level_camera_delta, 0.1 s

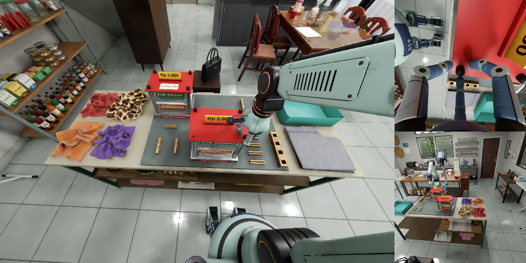R 195 449 271, 0 100 0, 39 0 92, 37, tips 0 -25 147, 25 14 146, -22 12 147. Base. Camera 1507, 0 84 55, 100 0 0

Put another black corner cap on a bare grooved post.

R500493500500500500491t500506500i497498501m505497500 B500500500
